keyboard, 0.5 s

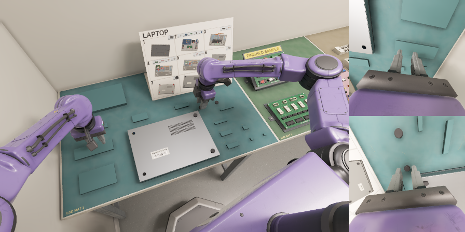R 139 677 504, 0 100 1, 33 1 -95, 27. L -271 640 296, 0 100 0, -95 0 -32, 26. Base. Camera 712, 2 84 54, 100 -2 0

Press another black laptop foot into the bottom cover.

R> f12 s1 k1
